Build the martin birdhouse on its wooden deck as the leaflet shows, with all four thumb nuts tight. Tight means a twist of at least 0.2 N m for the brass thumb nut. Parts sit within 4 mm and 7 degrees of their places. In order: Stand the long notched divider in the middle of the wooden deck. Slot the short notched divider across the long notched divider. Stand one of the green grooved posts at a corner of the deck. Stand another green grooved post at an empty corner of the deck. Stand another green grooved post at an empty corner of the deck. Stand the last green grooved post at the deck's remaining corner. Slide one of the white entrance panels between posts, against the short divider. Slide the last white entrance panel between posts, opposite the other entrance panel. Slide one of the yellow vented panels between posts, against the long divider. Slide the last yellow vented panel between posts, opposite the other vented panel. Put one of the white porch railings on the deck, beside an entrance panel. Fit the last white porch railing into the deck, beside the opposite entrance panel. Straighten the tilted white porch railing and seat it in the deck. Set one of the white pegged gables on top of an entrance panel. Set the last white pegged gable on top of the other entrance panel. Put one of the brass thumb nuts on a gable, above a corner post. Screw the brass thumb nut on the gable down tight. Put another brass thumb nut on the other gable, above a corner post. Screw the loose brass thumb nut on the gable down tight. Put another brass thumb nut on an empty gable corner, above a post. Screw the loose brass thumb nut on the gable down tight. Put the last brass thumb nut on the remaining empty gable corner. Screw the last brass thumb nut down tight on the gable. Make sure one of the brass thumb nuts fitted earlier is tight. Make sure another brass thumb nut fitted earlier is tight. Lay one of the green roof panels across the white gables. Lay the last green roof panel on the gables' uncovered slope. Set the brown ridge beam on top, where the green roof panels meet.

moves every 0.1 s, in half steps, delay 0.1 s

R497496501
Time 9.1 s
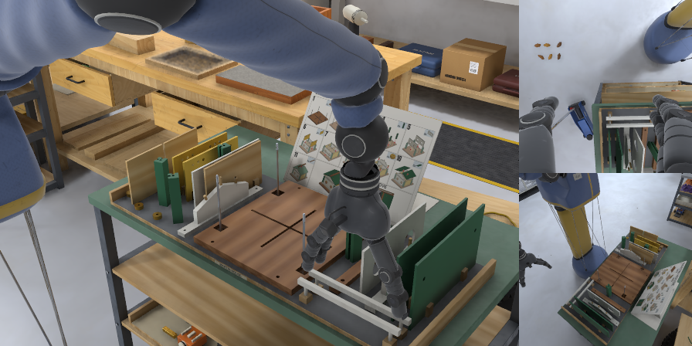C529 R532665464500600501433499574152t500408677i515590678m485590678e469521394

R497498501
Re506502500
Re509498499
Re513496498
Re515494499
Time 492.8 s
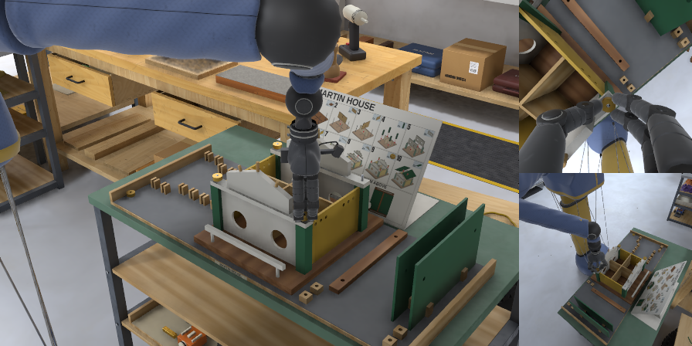C529 R518689560500600499484499401013t500484674i515520677m485520677e506556463

R501498498501594498500t500508497i500494498m500491497
R501498498501594498500
R501498498500594500500t500510496i500492497m500489496
R499498497500594500500e500508500
R499498497500592500500i500492498
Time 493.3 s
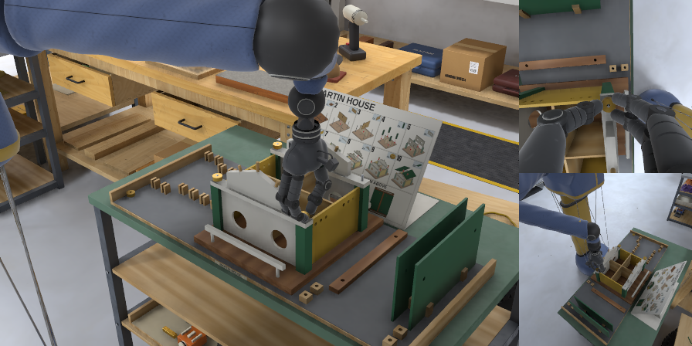C529 R519689560500600500413500451012t500484675i515519677m485520677e505558461

R499498497500566500500m500489497
hold
R497500501498504499500
R497500501
R497500501500500500500t500509497i500493498m500492497
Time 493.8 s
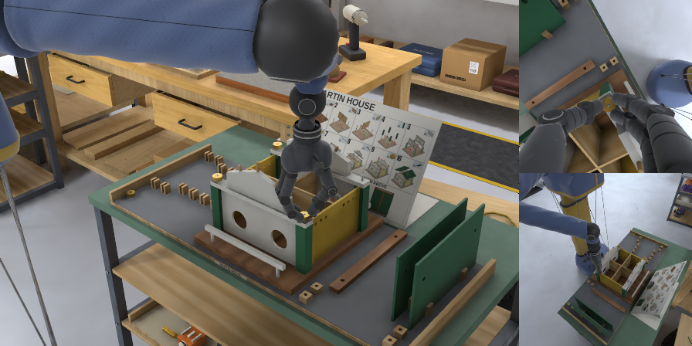C529 R519688559500600499402500479011t500485675i515519677m485519677e505559461

Rt500504499i500497499m500496499
Rt500499500i500501500m500501500
Rt500498500i500502500m500502500
Rt500497500i500503500m500503500
Ri500502500
R496498499m500501500
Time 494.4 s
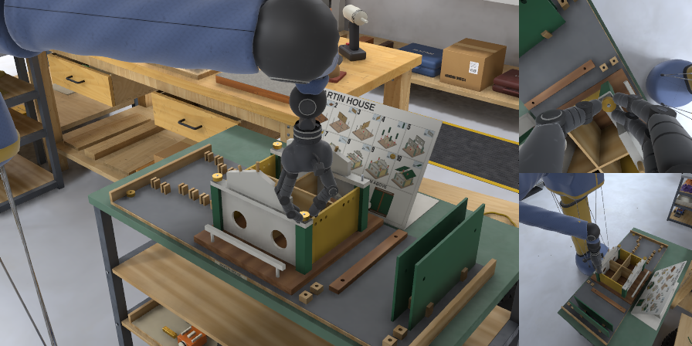C529 R519689559500600499402500480018t500482675i515523677m485522677e505559461

R496496501500470500500
R495496502500430500500e503492510
R494496504500408500500
R494496504501404498500i500498500
R495498502501406498500e502494505
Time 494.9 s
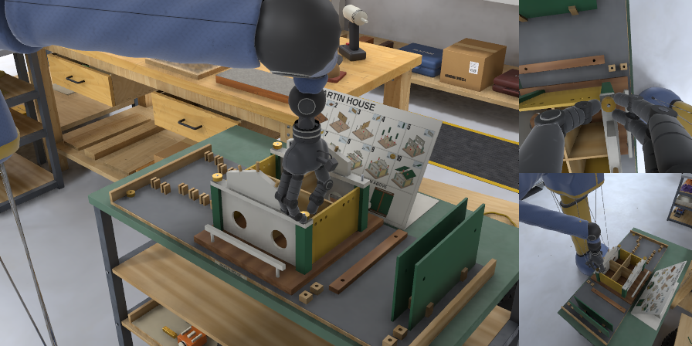C529 R519689560500600499433500426019t500481675i515523677m485522677e506558462

R495496502500406500500
R493494502500404500500
R494494500500404500500e502492501
R494496500500418500500t500497501i500501500m500501500
R493498502500450500500t500502500i500498500m500498500
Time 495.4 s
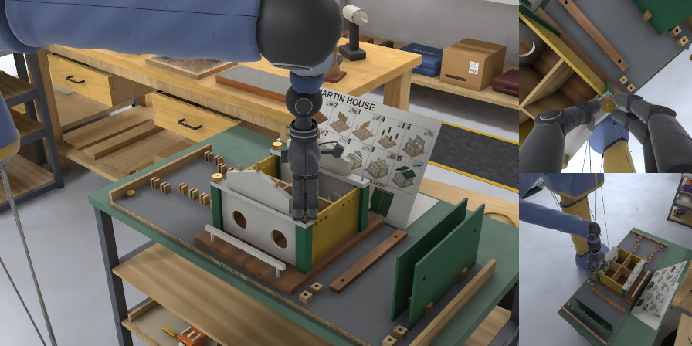C529 R518688560501600499514499401018t500481675i515521677m485522677e506555463

R496498501500494500500t500508497i500494498m500493498
R500496500500546500500t500513495i500490497m500490497e501504498
R502498501500582500500
R503498499500594500500t500510497i500491498m500492498e499508496
R501498498500594500500t500505499i500495499m500493498
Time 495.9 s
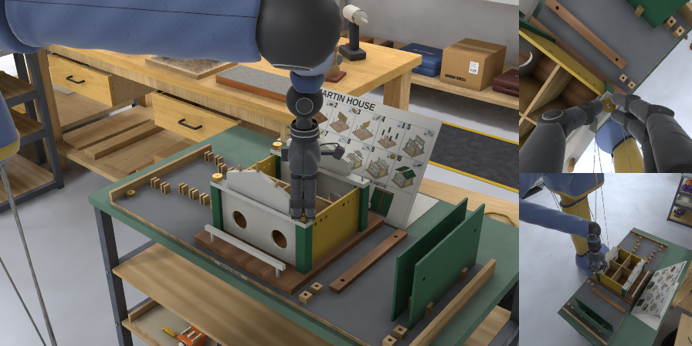C529 R519688560501600499470500405010t500486674i515518677m485520677e506556463

R499500497500594500500t500500501i500499500m500495499
R499500497500594500500t500497501i500502500m500496499
R499500497498596499500
R496502499498596499500e500510500
R498502499501574498500t500501500i500501501
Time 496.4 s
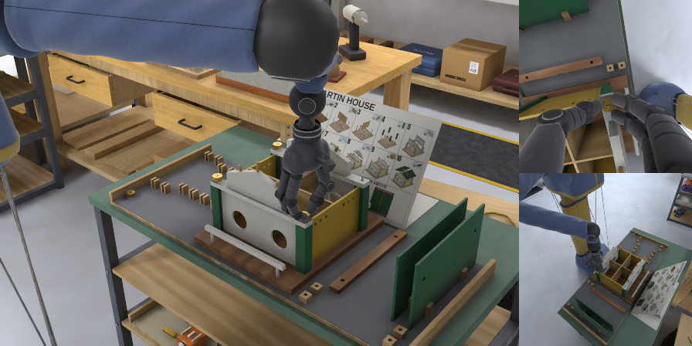C529 R519688559500600499407500464013t500483675i515518676m485520677e505559461

R498500499501534498500t500502500
R497500501500508500500t500503500
R497500503t500504499i500500501m500494499
hold
Rt500501499m500497499
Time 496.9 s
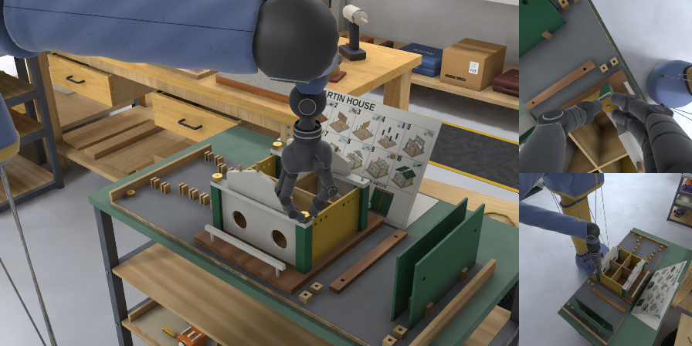C529 R519688559500600499402500479013t500483675i515517677m485522678e505559461

Rt500499500i500500499m500500499
Rt500498500i500502500m500502500
Rt500497500i500504500m500503500
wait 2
R495498502500482500500
R495496502500448500500i500502501m500499500
R494496504500422500500m500498500e503490510
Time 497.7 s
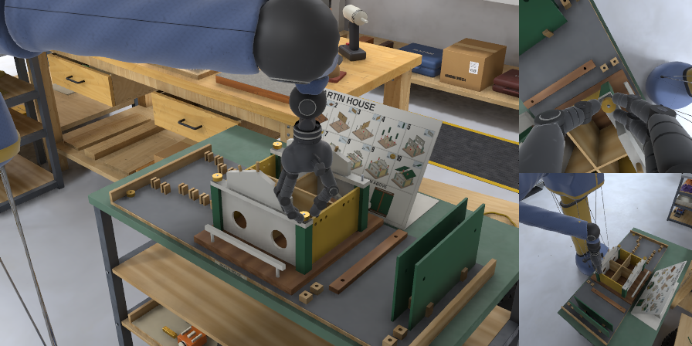C529 R519689559500600499405499468020t500480675i515521677m485524678e505559461

R494498504500412500500
R495498502500412500500m500498500
R496498501500412500500i500499499e502494505
R495494502502410501500
R491496501500410500500t500499500i500498500
